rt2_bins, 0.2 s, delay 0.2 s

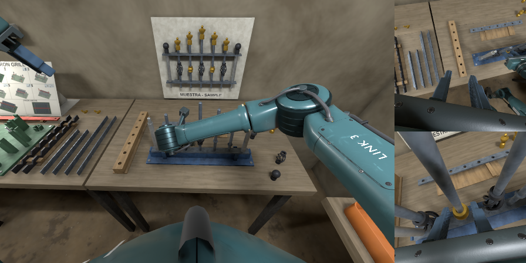R 540 50 135, 72 -12 -69, -15 -99 1, 40. L 488 375 422, 39 -19 -90, -44 -90 0, 33. Base. Head 0 43. Camera 112 0 566, 73 0 -69, 0 -100 0

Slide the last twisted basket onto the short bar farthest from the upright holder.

0 107 118 131 128 128 121 162 128 128 128 128 128 128 177 128 128 128 128 128
